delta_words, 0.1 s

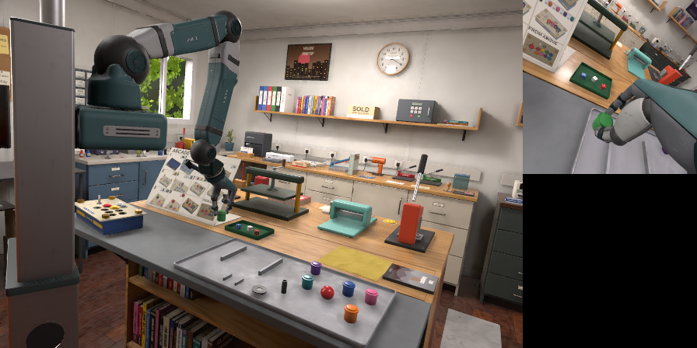R -102 320 1108, -8 99 9, 74 0 68, 16, tips 15 25 124, 15 68 125, 7 45 63. Base. Camera 452, 1 16 99, 100 -9 0

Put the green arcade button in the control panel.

R left 51 up 2 away 27 ccw 9 close 15t500511498i502490498m500500500 B500500500
